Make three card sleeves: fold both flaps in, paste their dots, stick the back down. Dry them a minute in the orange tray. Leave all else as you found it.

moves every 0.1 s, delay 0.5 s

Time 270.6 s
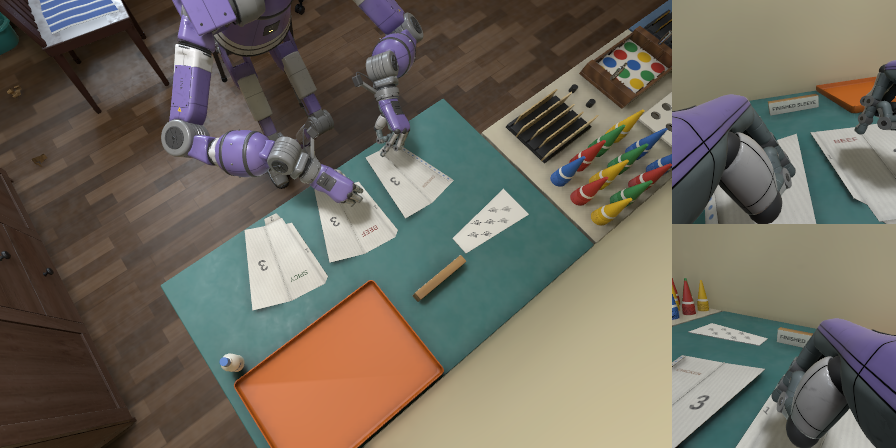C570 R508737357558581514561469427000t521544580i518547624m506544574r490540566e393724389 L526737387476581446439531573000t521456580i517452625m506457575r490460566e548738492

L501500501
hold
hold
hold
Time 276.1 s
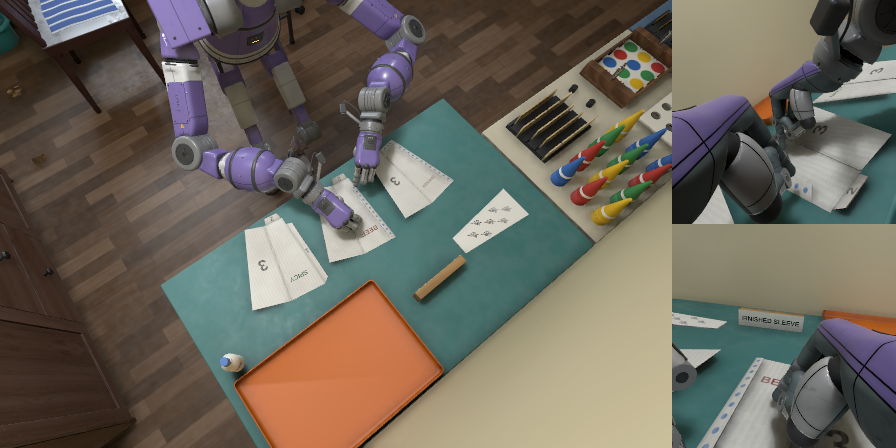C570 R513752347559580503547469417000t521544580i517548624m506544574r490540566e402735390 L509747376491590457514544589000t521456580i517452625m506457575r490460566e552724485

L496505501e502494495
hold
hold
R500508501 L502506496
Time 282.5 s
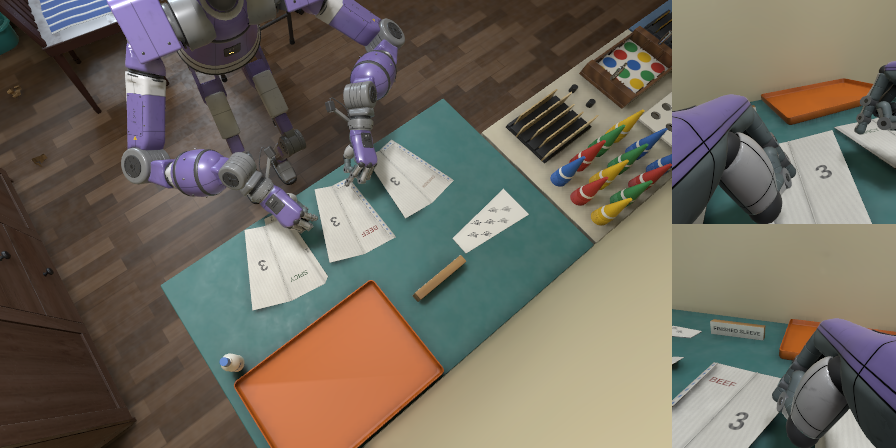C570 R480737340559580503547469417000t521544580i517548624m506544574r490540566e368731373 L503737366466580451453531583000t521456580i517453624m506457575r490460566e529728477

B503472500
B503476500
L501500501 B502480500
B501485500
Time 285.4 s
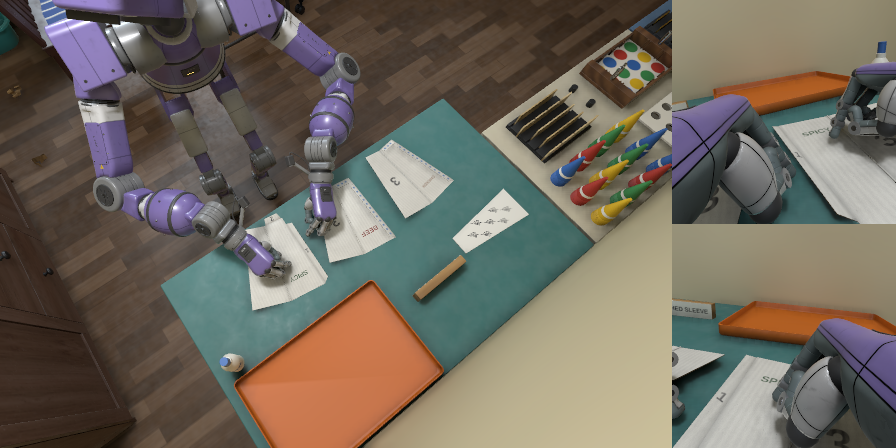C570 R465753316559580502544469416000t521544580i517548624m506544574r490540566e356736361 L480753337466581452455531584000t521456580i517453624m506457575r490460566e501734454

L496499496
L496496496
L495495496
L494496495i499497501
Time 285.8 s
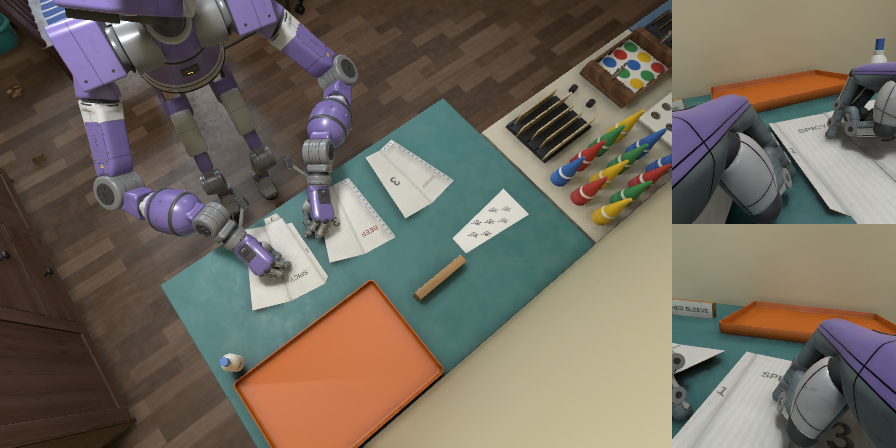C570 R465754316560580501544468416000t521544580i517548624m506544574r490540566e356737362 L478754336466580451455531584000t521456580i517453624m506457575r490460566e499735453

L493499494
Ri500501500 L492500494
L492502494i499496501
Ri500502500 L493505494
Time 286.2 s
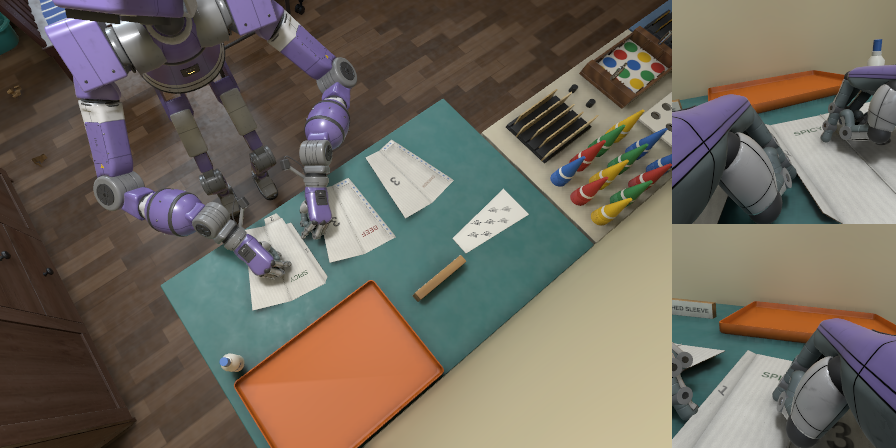C570 R465754316560580501544468416000t521544580i517548624m506544574r490540566e356737361 L476753335466581452455531584000t521456580i518454624m506457575r490460566e498735451

Ri499503501 L495512496i499496501
Ri500498499 L498519498
Ri500496499 L499518499
Ri501494498
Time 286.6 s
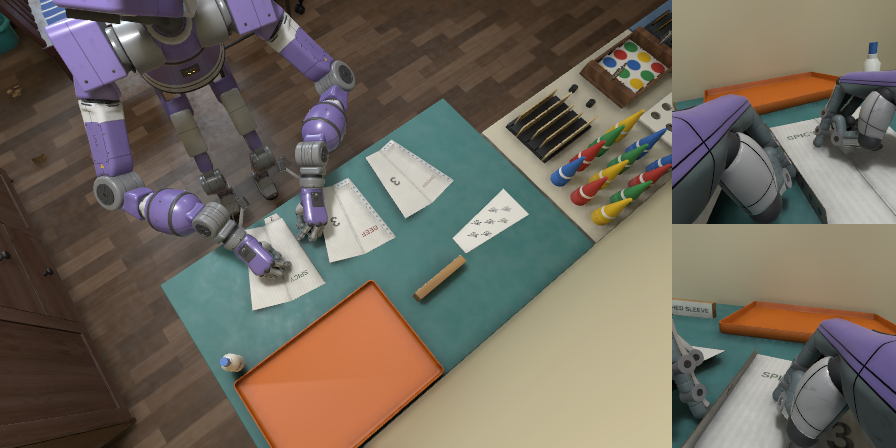C570 R465754316560580501544468416000t521544580i517548624m506544574r490540566e356737361 L473752333466581452455531584000t521456580i517453624m506457575r490460566e497737449

Ri501493497 Li499495502
Ri501492497
Ri501495498
Li499494502
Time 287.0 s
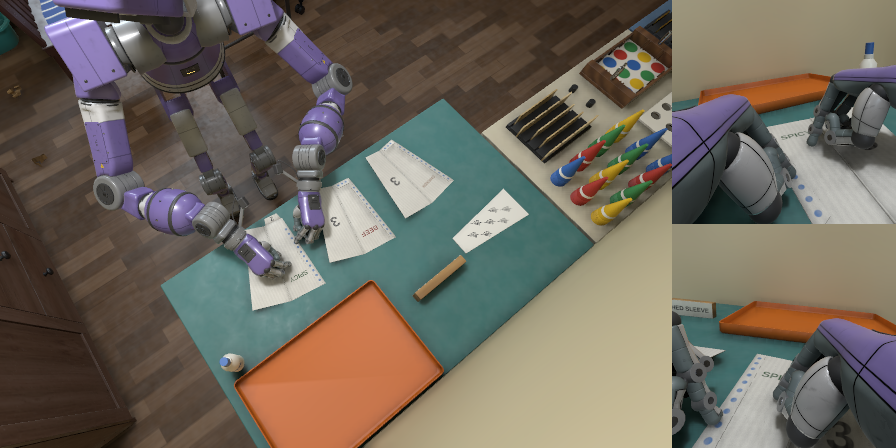C570 R465754316560580501544468416000t521544580i517549624m506544574r490540566e356737362 L472754332466579450455533583000t521456580i518454624m506457575r490460566e495738449

Ri501493497
Ri501492497
Ri501491496 Li498494502
Ri502490496
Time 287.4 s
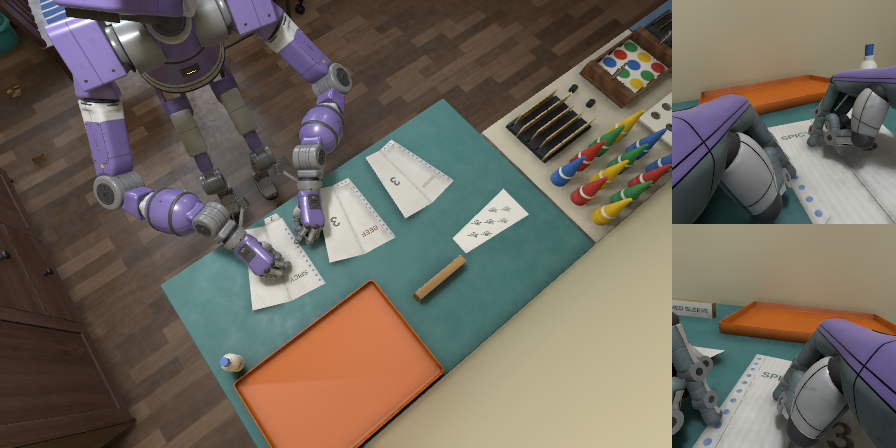C570 R465754316560580501544468416000t521544580i517548624m506544574r490540566e356737362 L472753332466579450455534583000t521456580i518453624m506457575r490460566e495738449

Ri502489495 Li498493502
Ri502489495
R500508501i502489495 L500515499e501499499
R500501500 L499505499
R501494499i502490495 L498494501503502498500i498493502
R502492498i500493497 L494487507501510489500i498493502
Ri499506503 L489482514498518479500i499500500
Ri498509505 L484486520497524473500i501505499
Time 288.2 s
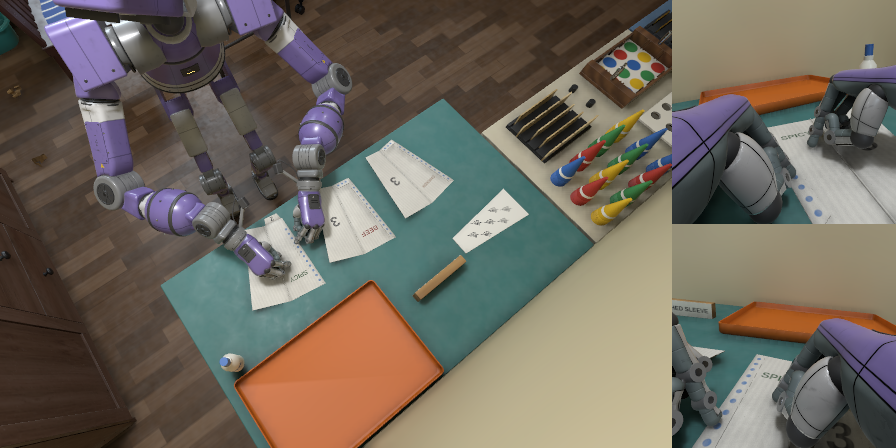C570 R465754316560580501544468416000t521544580i518546623m506544574r490540566e356737361 L472753333466579450455533583000t521456580i517453624m506457575r490460566e496738449

L482489523497526471500
Ri499506502 L478494526497526472500i501504499
L472496530497526472500
L469499532497526472500
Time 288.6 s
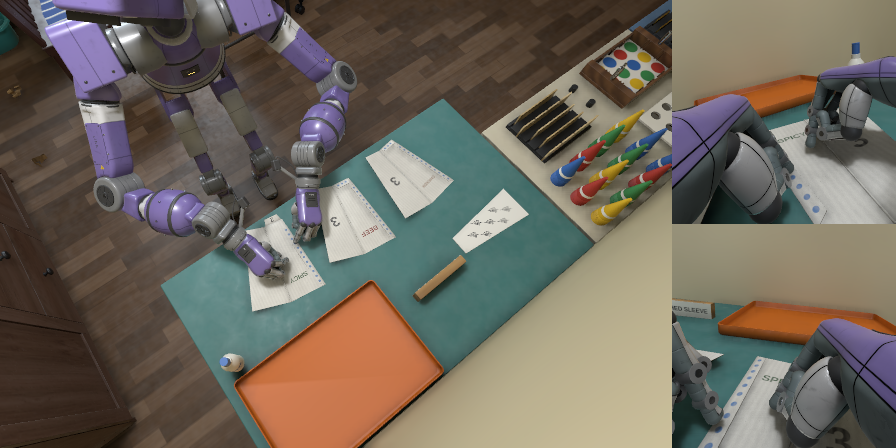C570 R465752316559580502544469416000t521544580i519538620m506544574r490540566e356736360 L470749336472585455472538588000t521456580i516446626m506457575r490460566e500733449

Ri500499500 L469502530498526471500
L473510521498526471500
L479515510497524473500e503488487
Ri500501500 L489512503498515484500
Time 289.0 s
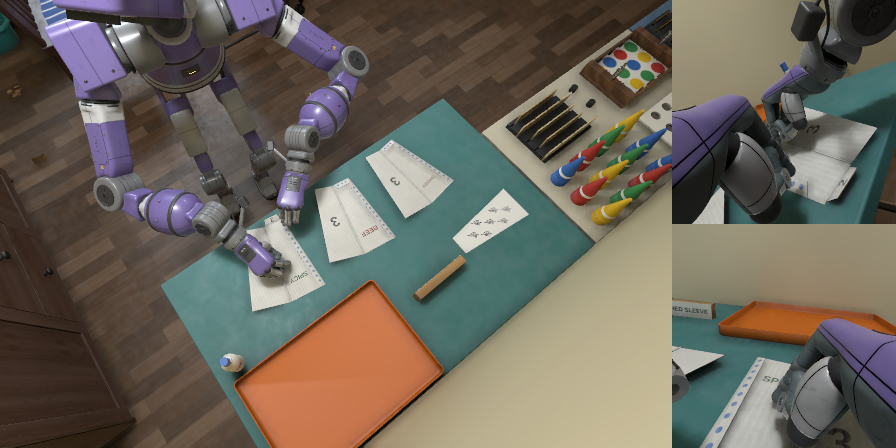C570 R466752316559580502544469416000t521544580i518547624m506544574r490540566e356736360 L461746347493590457523544587000t521456580i517451625m506457575r490460566e508723453

L496505501500506494500
hold
Ri500499500
R500501500 L501501499
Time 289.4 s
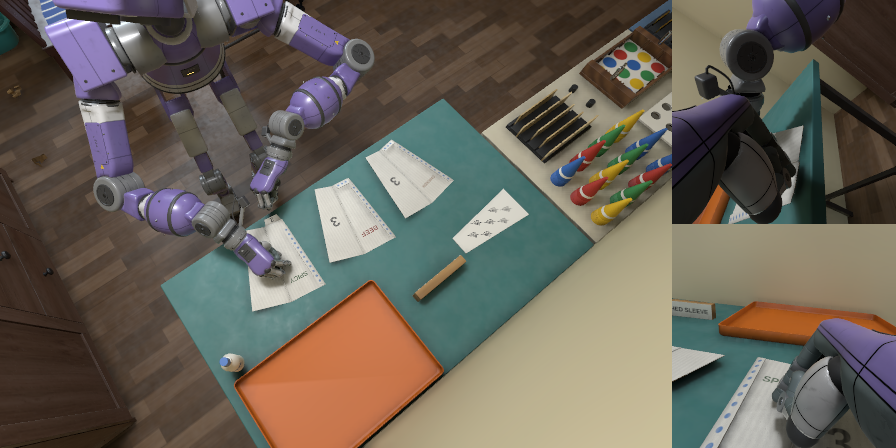C570 R466752316559580502544469416000t521544580i518546624m506544574r490540566e356736361 L451749355513586452567528568000t521456580i517452625m506457575r490460566e510718451

R500508500i500499500 L503505495
R500515499i500501500e498502501 L504510491
R499513499 L504509491
R499509500500500501500 L503505494
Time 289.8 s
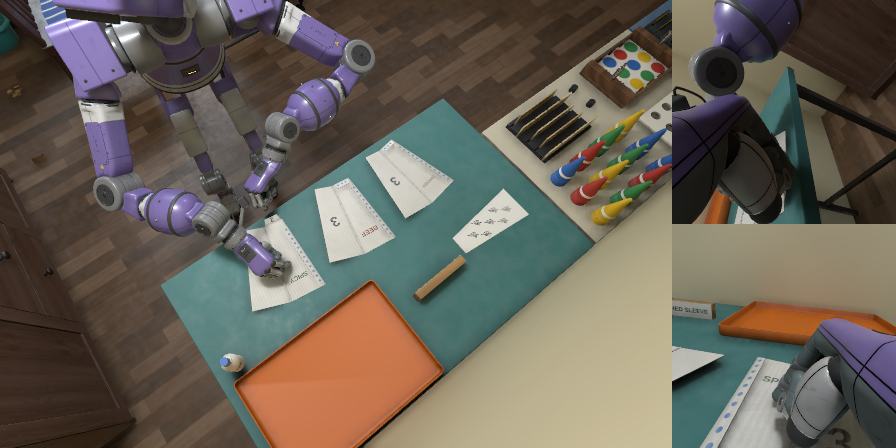C570 R466752316559580502544469416000t521544580i517548624m506544574r490540566e356736361 L450751356516586451572524565000t521456580i517452625m506457575r490460566e510717450

L503502495
Ri499501500 L503501495
L503498494
L503496494
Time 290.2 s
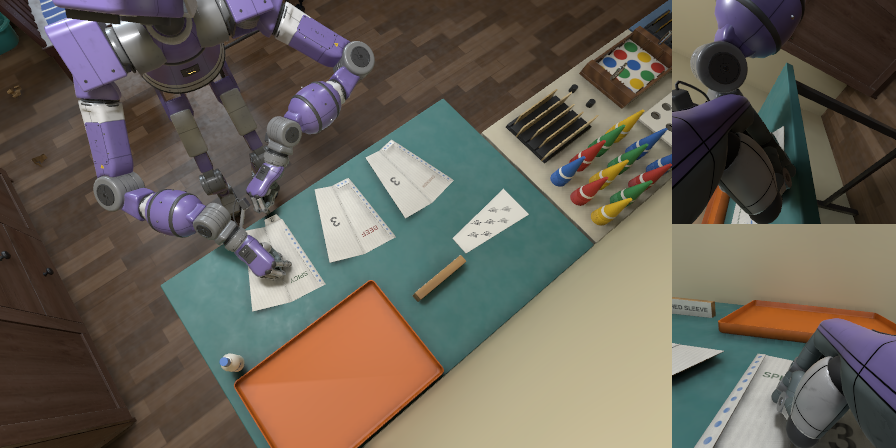C570 R466754316560580501544468416000t521544580i518545624m506544574r490540566e356736361 L451753353515586451572524565000t521456580i517452625m506457575r490460566e510717448

L504496494
L504497493i499500500
L504498492
Ri499502501 L505499491
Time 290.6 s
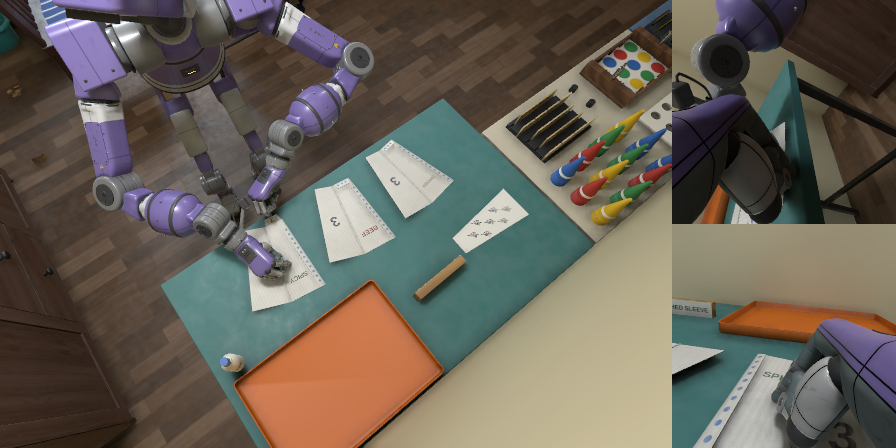C570 R466754316560580501544468416000t521544580i518545624m506544574r490540566e356736361 L452753351515586451572524565000t521456580i517452625m506457575r490460566e510717447

L505502491
Ri499503501 L504505492
Ri499504501 L503512494
Ri499505501 L501518497
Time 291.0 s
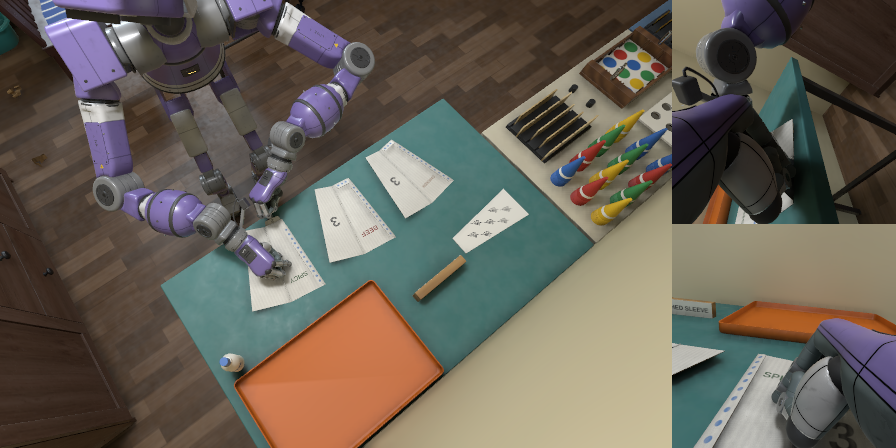C570 R466754316560580501544468416000t521544580i518545624m506544574r490540566e356736361 L454751349515586451572524565000t521456580i517452624m506457575r490460566e510716446

L501517499
Ri499505501 Li499497501
Ri499505501
Li499496501
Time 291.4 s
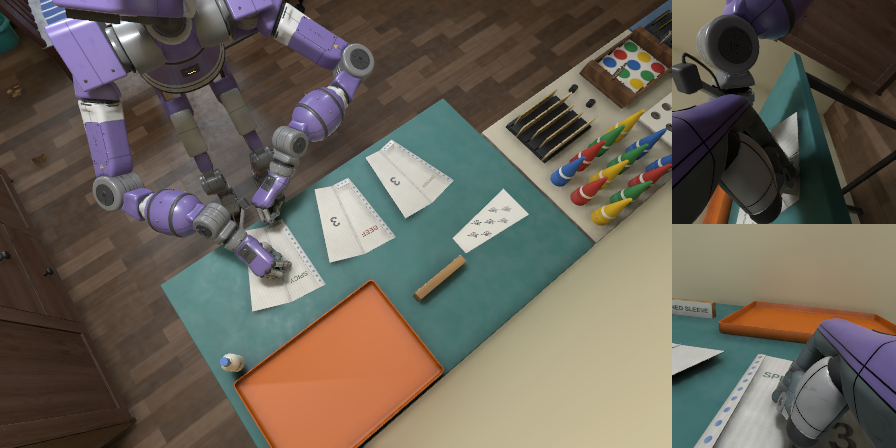C570 R466754316560580501544468416000t521544580i517546624m506544574r490540566e356736361 L455753345515585450572525564000t521456580i517453624m506457575r490460566e510716444

hold
Ri499506502
Li499497501
hold
Ri499505501
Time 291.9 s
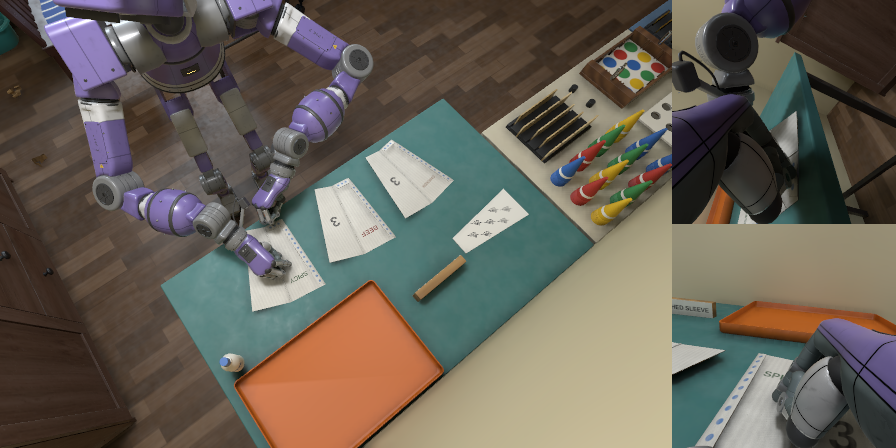C570 R466754316560580501544468416000t521544580i517547624m506544574r490540566e356736361 L455753345515584448572526564000t521456580i518454624m506457575r490460566e509717445

Li499495502
Ri499503500
Ri498508502 Li499494502
R500508498i498508502 L502514500
R499497498i499502501 L502503500
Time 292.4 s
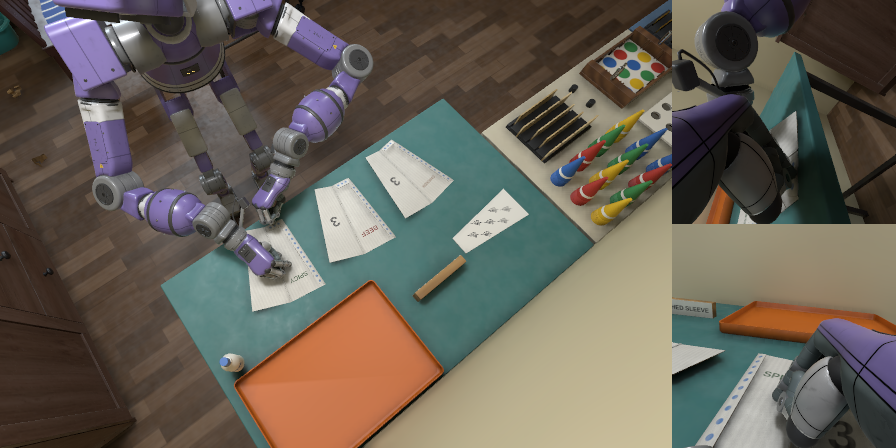C570 R465754316560580501544468416000t521544580i517548625m506544574r490540566e356736361 L455753345515584448572526564000t521456580i518454624m506457575r490460566e509717445

R497485499 L503490499503498502500i499494502
R488472504i500497500 L508482498502491510500i499496501
R476467511i501496499 L515479500502482520500i500501500
R470469514 L519484501503477526500i501504499
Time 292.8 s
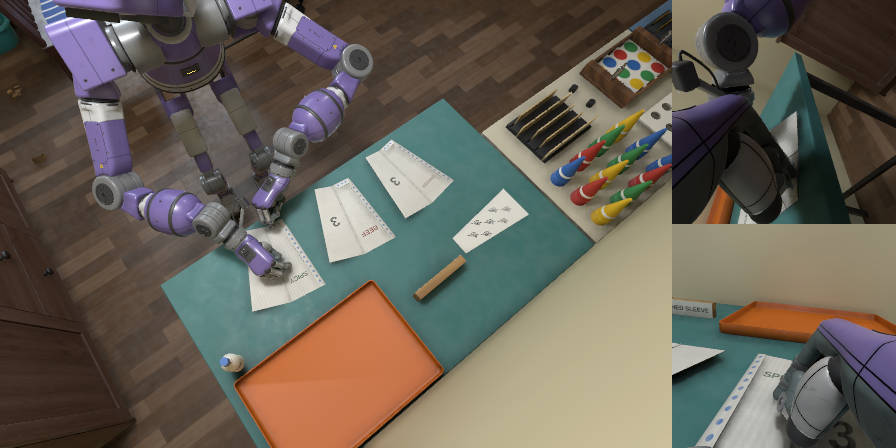C570 R465754316560580501544468416000t521544580i517549624m506544574r490540566e356736361 L455753345515584448572526564000t521456580i517454624m506457575r490460566e509716445

R471473512 L521487500503475528500
R481482507i500498500 L522489500503474529500e498511518
R492494503i500499500 L522489501503474529500e498510516
L523489501503474529500
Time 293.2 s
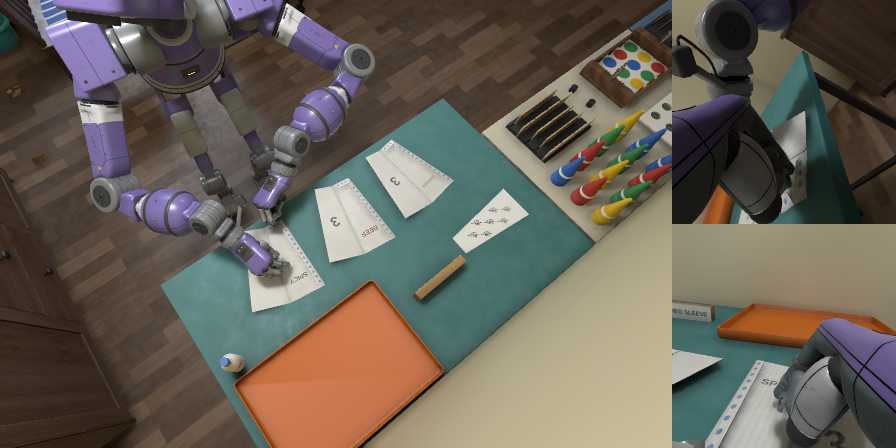C570 R462746317559581501544469416000t521544580i517551625m506544574r490540566e351734359 L457748345511588453563530571000t521456580i517448626m506457575r490460566e510716447

L522490501503474529500
L521490502503474529500
L519491502503476527500
L513494501502484517500
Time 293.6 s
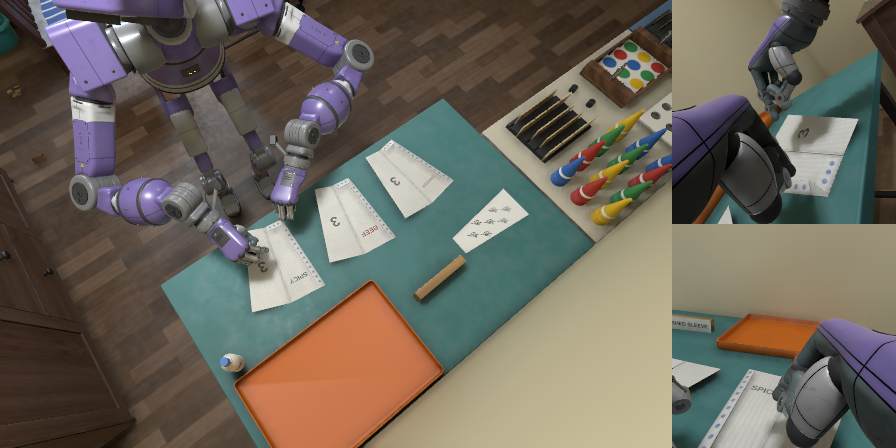C570 R452737321559580501544469416000t521544580i517548625m506544574r490540566e343732358 L465743346490590457518544588000t521456580i517452625m506457575r490460566e510720454

L505498500501494506500
hold
hold
Rt500500502i499503501m500500501
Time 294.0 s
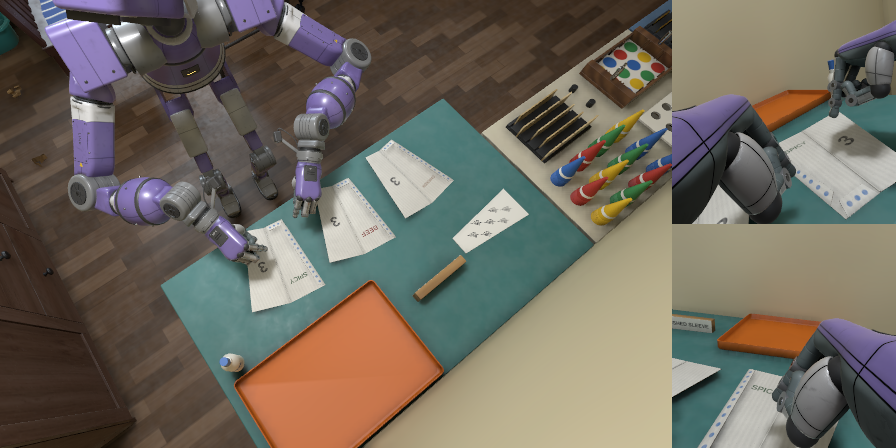C570 R452737321559581502544469416000t521544580i517547624m506544574r490540566e343732358 L474738346469583454467536587000t521456580i517452625m506457575r490460566e507726459

Rt499498518i499518504m500501512
Rt497481538i500538504m499512533
Rt495458541i504548500m499542547
Rt495448525i505540496m500555537
Rt498463507i506525495m501545517
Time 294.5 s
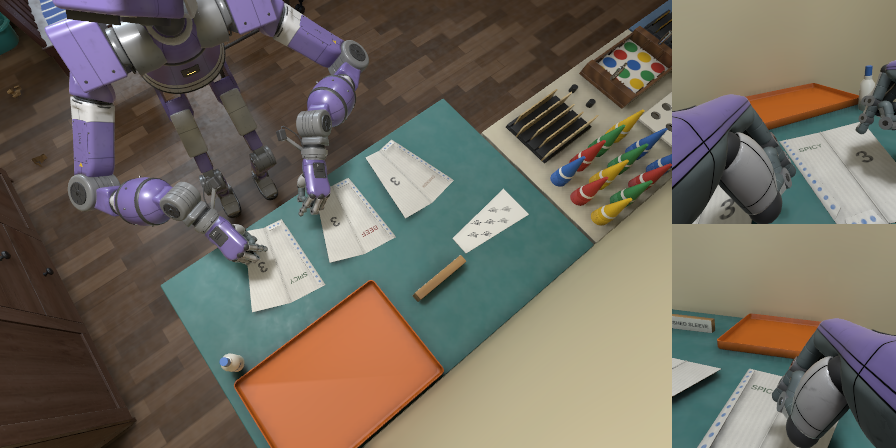C570 R452737321559581501544469416000t521544580i517548624m506544574r490540566e343732358 L476737346466581452456531584000t521456580i517452625m506457575r490460566e507726459

Rt499480498m501528502
Rt500492499m501513500
hold
Rt500498500
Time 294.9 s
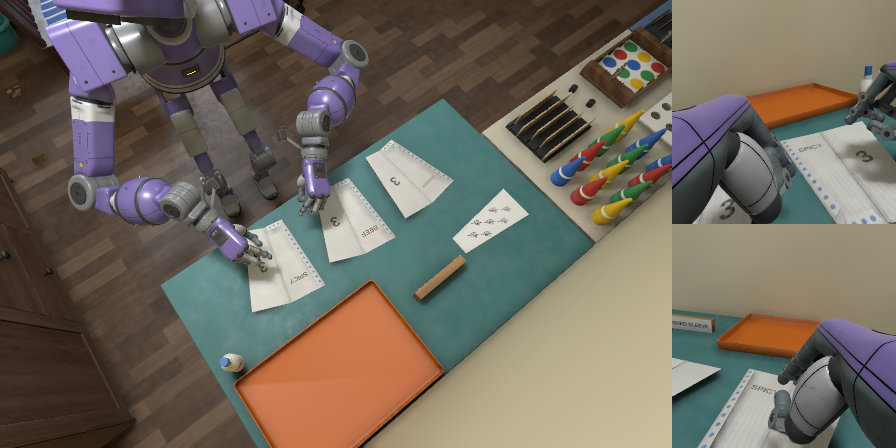C570 R452737321559581501544469416043t517518622i518587629m505566617r490540566e343732358 L476737346466581452456531584000t521456580i517452625m506457575r490460566e507726459

hold
Lt500500502i499497501
Lt500501515i498483504
Lt497517537i497468504
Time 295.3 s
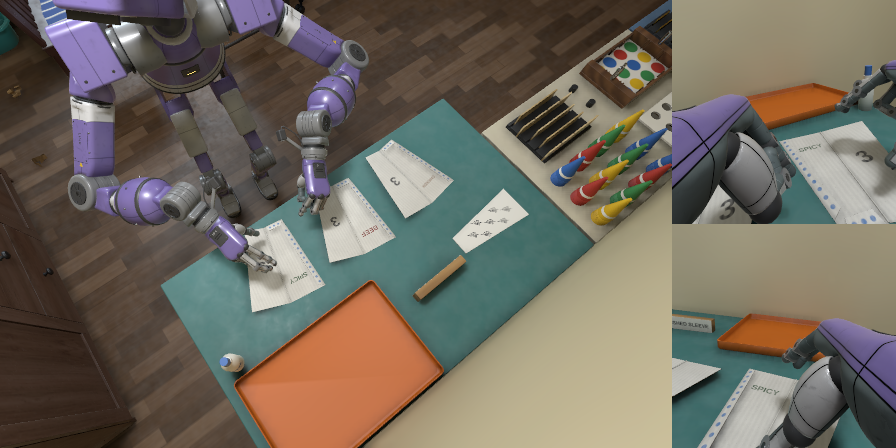C570 R452737321559581501544469416096t515488623i523601626m506606625r490540566e343732358 L476737346466581452456531584000t521456580i517452625m506457575r490460566e507726459

Lt495545541i499451499
Lt495552527
Li500473495
Lt499520498
hold
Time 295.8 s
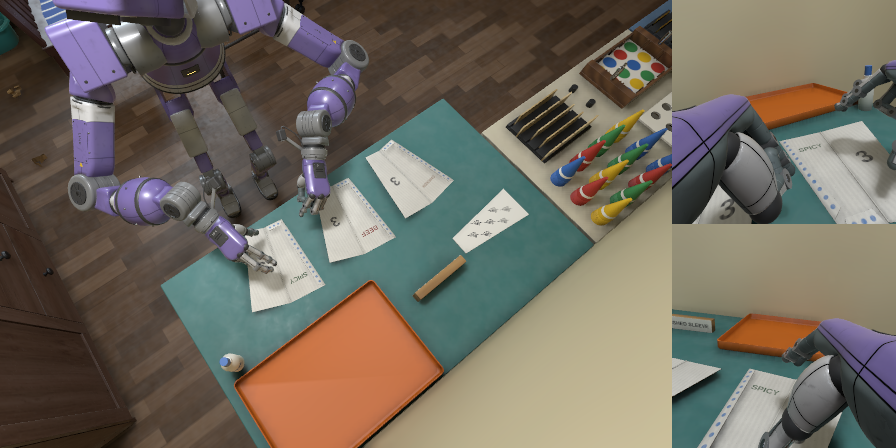C570 R452737321559581501544469416096t515488623i523601626m506607625r490540566e343732358 L476737346466581452456531584000t521456589i516443627m506457575r490460566e507726459

Li500497499
hold
hold
hold
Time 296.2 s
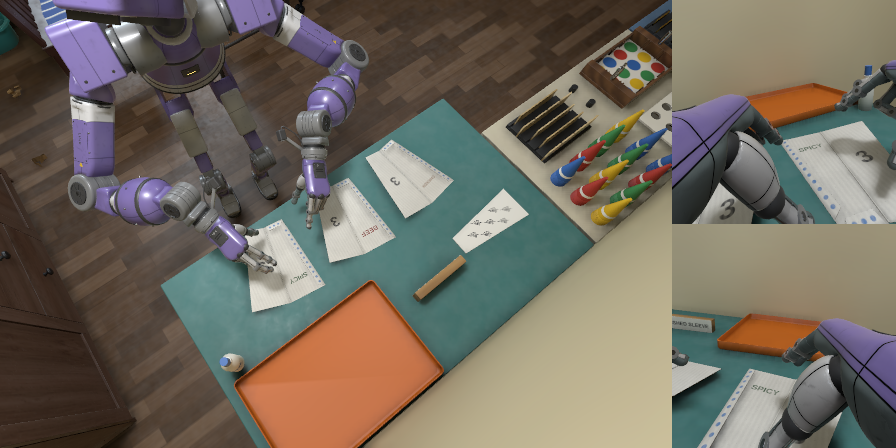C570 R452737321559581501544469416096t515488623i523601626m506607625r490540566e343732358 L476737346466581452456531584064t515507624i515399625m506457575r490460566e507726459

R493487489506506490500t500506502i501499500m500495500 L495489484505501494500t500490501i500504501
R486474479512512481500t500512502i501493500m500490500e489504506 L489478468511502489500t500485502i500510502
R482470473515515476500t500513501i501492499m500488500e490506508 L485471460514502486500t500484501i500511501
R484470474515515476500t500511500m500488500 L486472461514502485500t500487500i500513500
R484469475515515476500t500508499i500493499m500488500 L487472462513502485500t500488500i500512500
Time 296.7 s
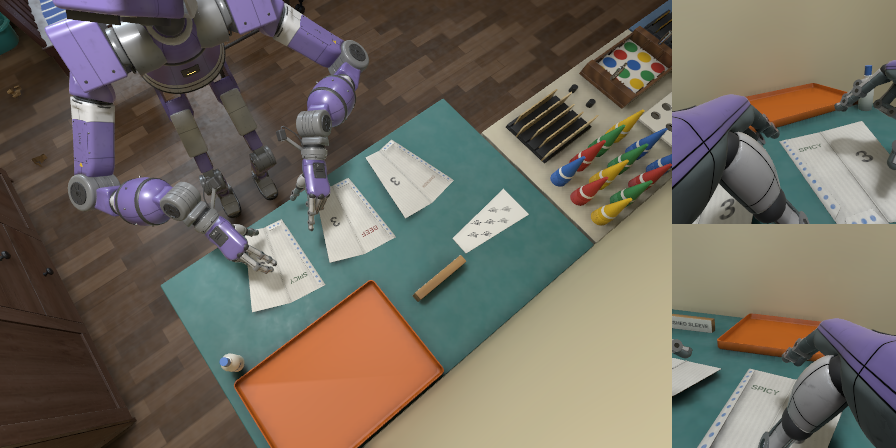C570 R452737321559581501544469416096t515488623i523601626m506607625r490540566e343732358 L476737346466581452456531584072t515512623i515394624m506457575r490460566e507726459

R485470476515514476500t500503500i500499500m500498500 L487473463513502485500t500487500i500512500
R484470475516515476500t500510500i500493500m500495499r500500499 L486473461514502485500t500486500i500513500
R485472477514514478500t500503500i500498500m500498500r500500499 L486475463513502486500t500489500i500512500
R491483486508509486500t500504500i500495500m500495500r500501500 L491484478507501491500t500492500i500512500
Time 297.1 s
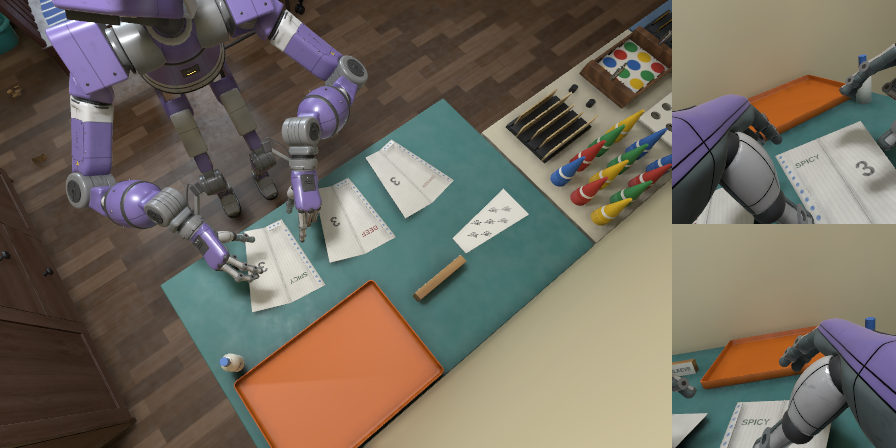C570 R446724311581558501518477404077t515501625i524592626m506594625r490540566e340734361 L471727332481593469463523590048t515495624i515407625m506457575r490460566e503718432

Rt500506500i500496500m500496500r500501500 L497494493502501496500t500495499i501508499m500500499r500500499
R501499501t501521498i499489500m500490499r500500498 L502500500t500502500i500501500m501500500r499500500
R501499501500500500500t500503500i500498500m500498500r500499500 Lt500500499i500502500m501500500
R500500500t499494500i500502500m500501500 Lt501487497i501514497m500500498r500500499
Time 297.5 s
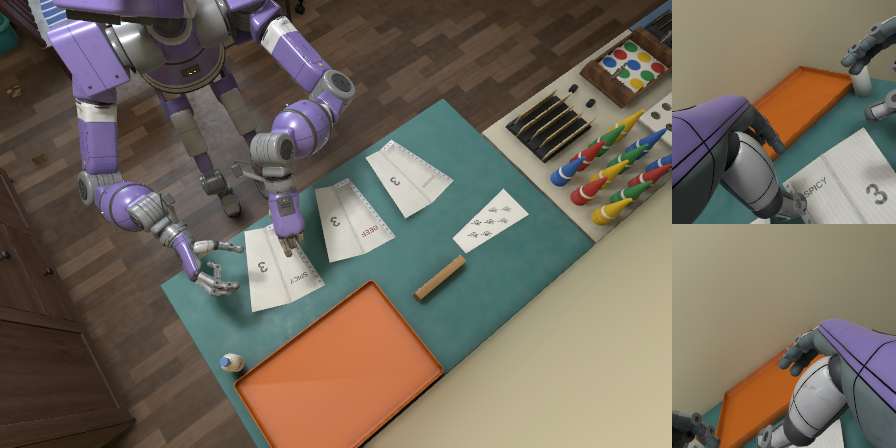C570 R440710301596528493493497400062t515510625i524586625m506587625r490540566e344739365 L466717317500599488470511595025t515480624i515423625m506457575r490460566e492701408

Lt500499500i500502500m499500500r501500500 B501498501
Lt501487497i502512497m499500499r501500498 B502494502
Lt499506502i499493502m500500501r500500501 B503489503
Lm500500501 B504484504
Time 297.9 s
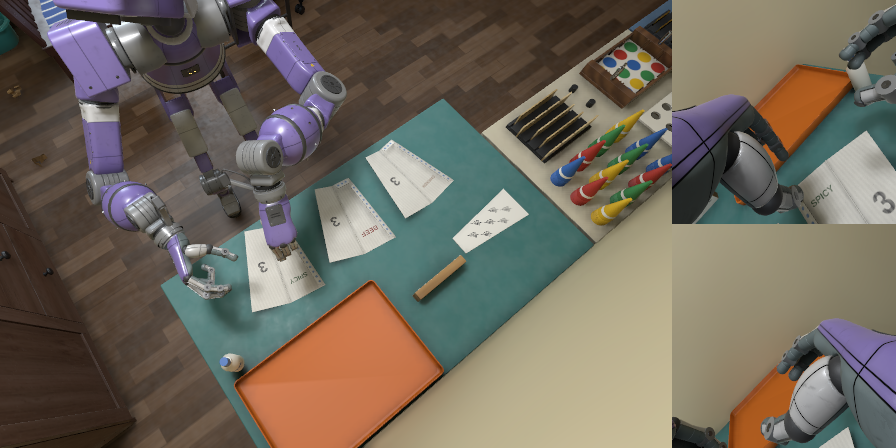C570 R440709300597524490490500401042t516522624i523579626m506579625r490540565e345740366 L466715315504599490471510595020t515477624i515429625m507457574r490460566e489699405

B506480506
B507476507
B508473508
B509470509
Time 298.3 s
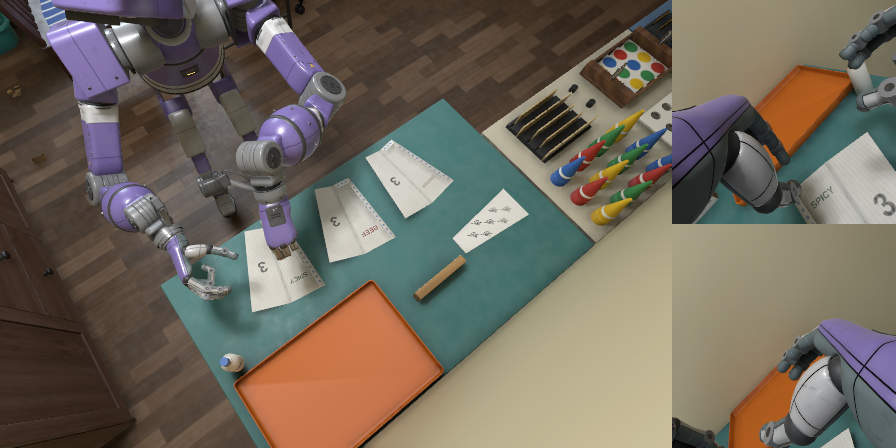C570 R439709298597524491490500400058t515511625i524583625m506583625r490540566e344740364 L465715314503599490471511595005t516468622i517439624m506457573r490460565e488699404

B510467509
B511465510
B512463511
B512462511
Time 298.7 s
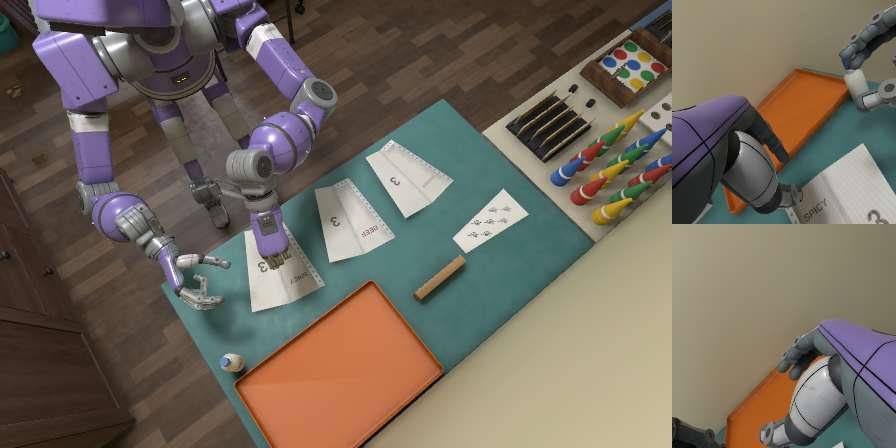C570 R435709292597524493492500400058t514511625i524583625m506583625r490540566e339740356 L461715309504599490469511594017t515475625i515431626m506457574r490460566e482699399

B512461511
B512461511
B511462511
B511464510
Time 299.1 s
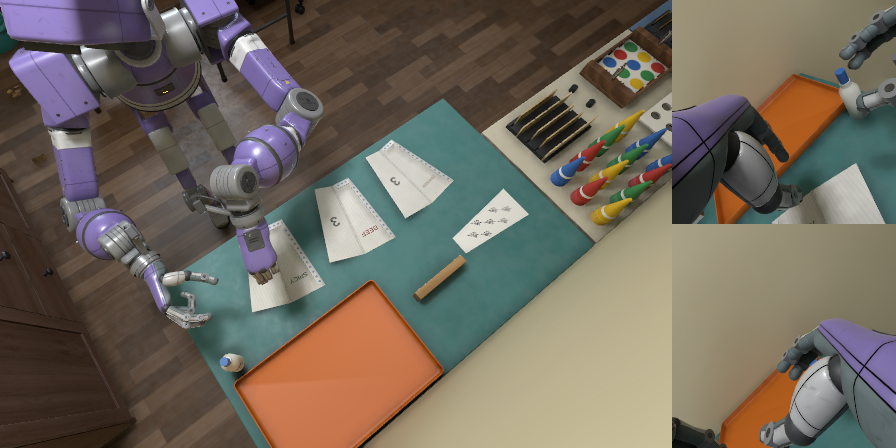C570 R429709282597524495495500400058t514511625i524583625m506583625r490540566e332740343 L455715300504599490466511593017t515475625i515431626m506457574r490460566e473699391

B511464510
B510467510
B509469509
B508472508
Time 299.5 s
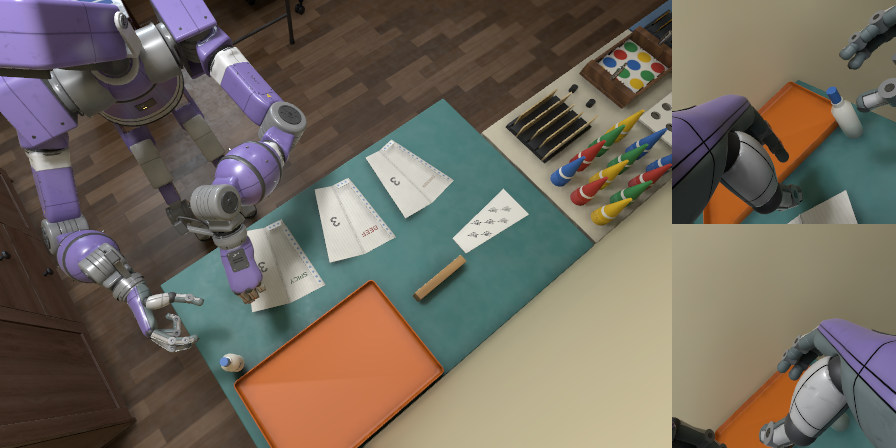C570 R423709271597524499499500400058t514511625i524583625m506583625r490540566e324740329 L448715289504599490463511592017t515475625i515431626m506457574r490460566e464699381

B507476507
B506480506
B505485504
B504489503
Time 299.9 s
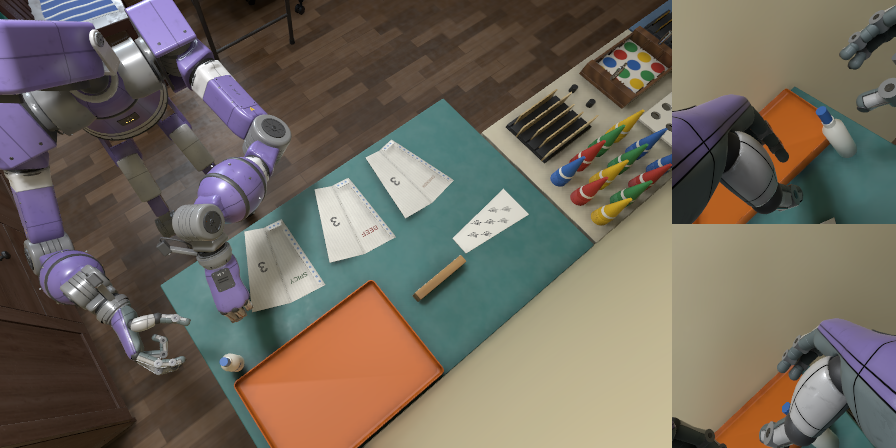C570 R418709262597524501501500400058t514511625i524583625m506583625r490540566e317740317 L442715280505599490460511591017t515475625i515431626m506457574r490460566e456699373

B502494502
hold
hold
hold
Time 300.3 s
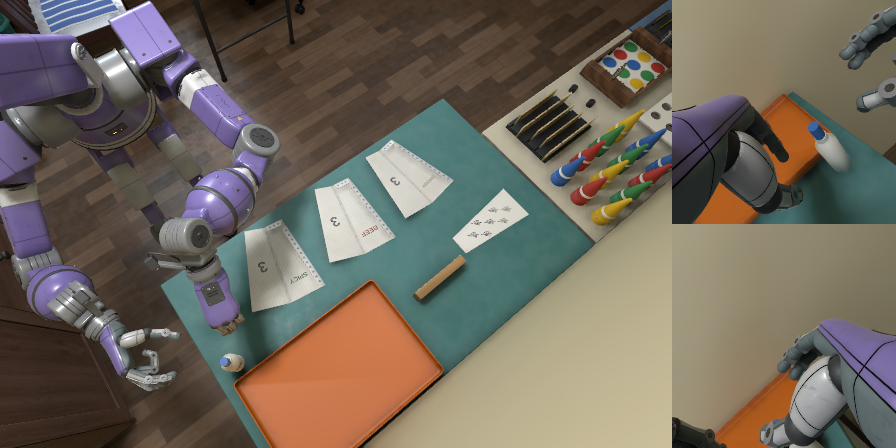C570 R415709256597524503503500400058t514511625i524583625m506583625r490540566e313740309 L439715275505599491459511591017t515475625i515431626m506457574r490460566e451699367

hold
R503519499 L500503485
R507537499 L501506472
R509548498 L500508464
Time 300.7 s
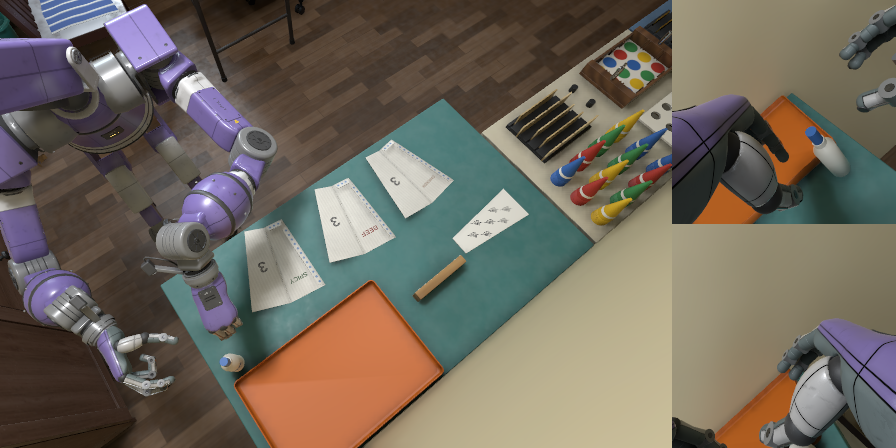C570 R415709255597524503504500400058t514511624i524583625m506583625r490540566e313740308 L439715274505599490458511590017t515475625i515431626m506457574r490460566e450699366

R509547498500501500500 L501507466
R509547499 L500504478
R508543500e502509513
R505528500
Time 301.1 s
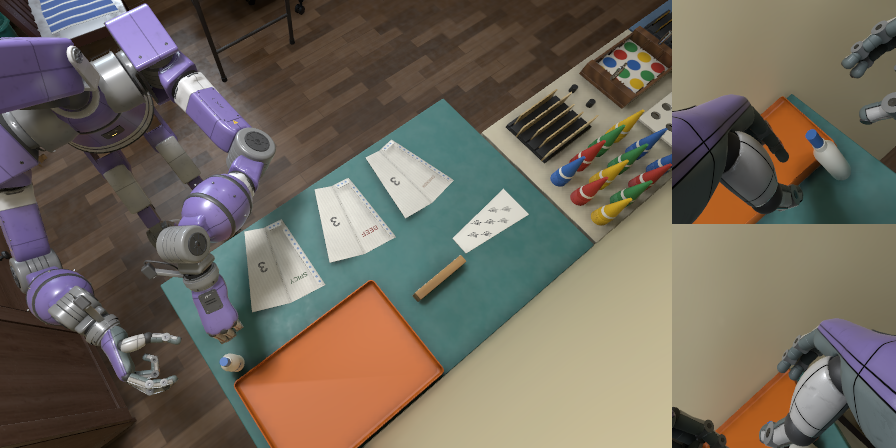C570 R416716255597524503504500400058t515510625i524583625m506583625r490540566e312743310 L439716269505599491458510590017t515475625i515431626m506457574r490460566e446698363

hold
hold
hold
R510502500
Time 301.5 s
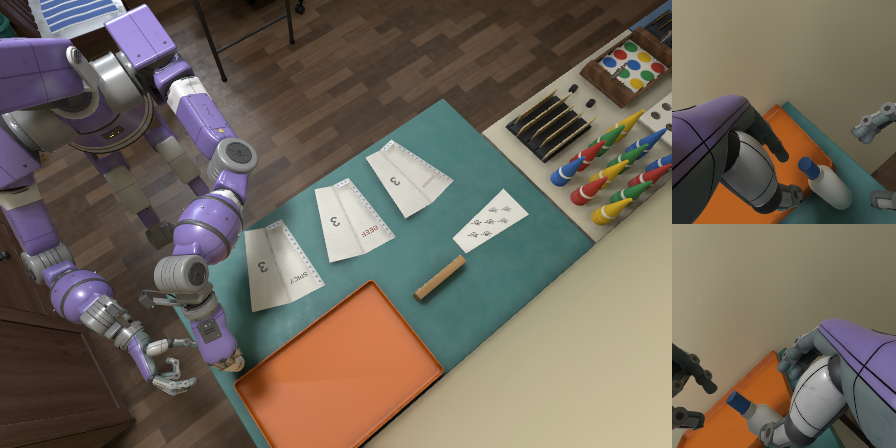C570 R420735254597524503503500400058t515510624i524583625m506583625r490540566e314748317 L439718259505599491459510590017t515475625i515431626m506457574r490460566e440695357

R519505500
R524507501
R523507501
R519504500 L500500500
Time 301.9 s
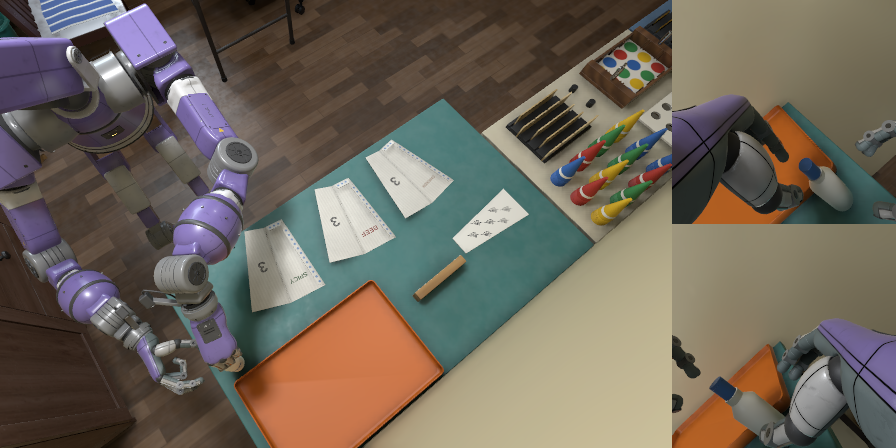C570 R420738254597524503503500400058t515510625i524583625m506583625r490540566e314749318 L439718259505599490459511590017t515475625i515431626m506457574r490460566e440695357

R515503500
R514502500
R512501501
R508500501
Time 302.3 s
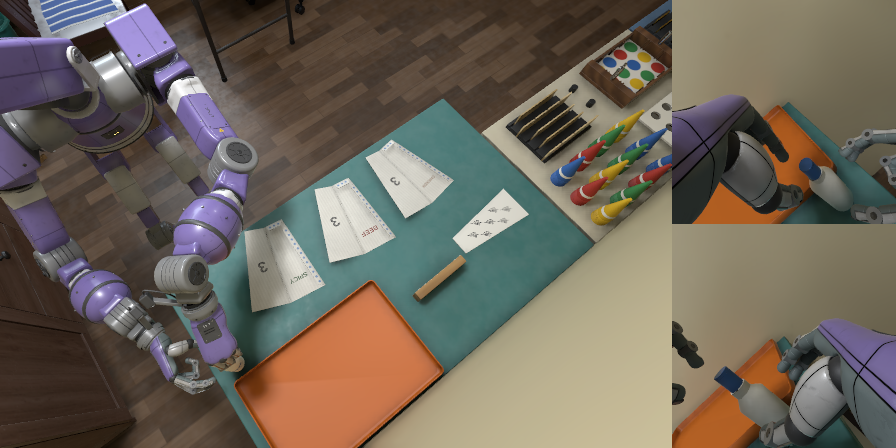C570 R429740254597524503503500400058t515510624i524583625m506583625r490540566e322749319 L439718259505599490458511590017t515475625i515431626m506457574r490460566e440695357

hold
hold
hold
Rt500505500i500495500m500495500
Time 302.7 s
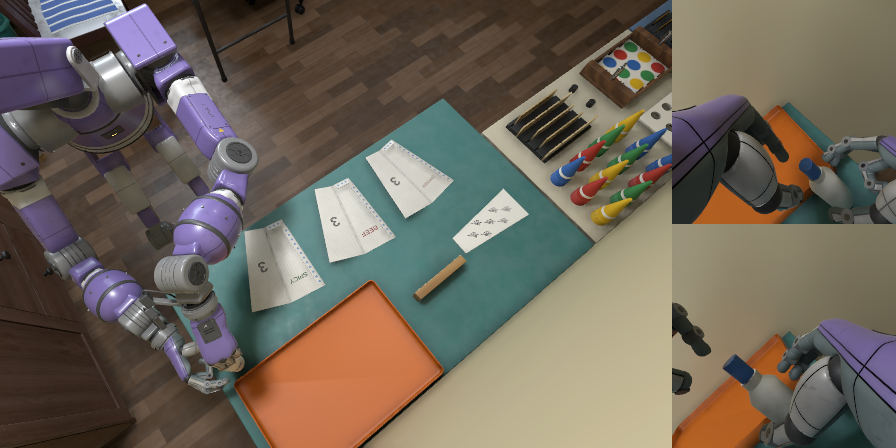C570 R435741254597524503503500400058t515510624i524583625m506583625r490540566e328749319 L439718259505599490458511590017t515475625i515431626m506457574r490460566e440695357

hold
Ri500495500
Rt500504500i500495500m500495500
Rt500504500i500495500
Rt500504500i500495500m500496500
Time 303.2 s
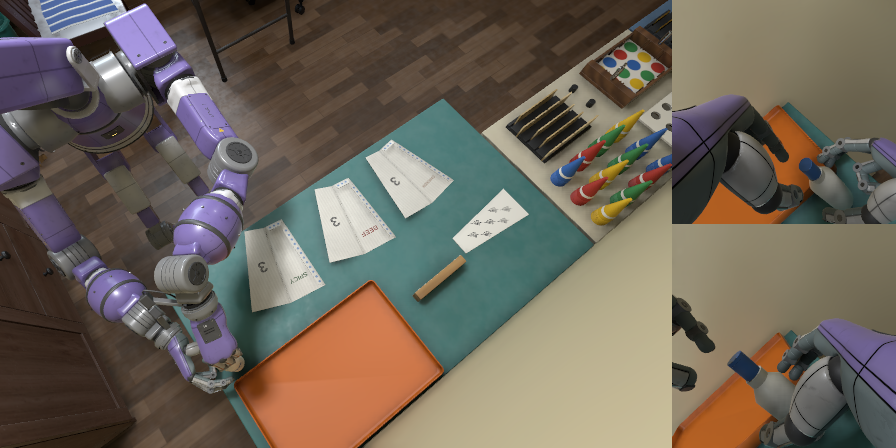C570 R436741254597524503503500400056t515511625i524583625m506582625r490540566e329748319 L439718259505599490458511590017t515475625i515431626m506457574r490460566e440695357

Rt500504500i500495500m500496500
Rt500504500i500495500m500496500
Rt500504500i500495500m500496500
Rt500505500i500497500m500496500
